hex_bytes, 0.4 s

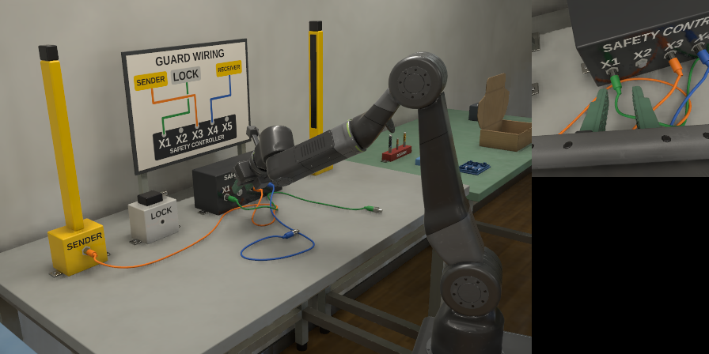R -79 480 1387, -42 67 61, 82 0 57, 28. Base. Camera 569, -1 31 95, 100 3 0

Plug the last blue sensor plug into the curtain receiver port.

724819679572804A4BBDB800800800
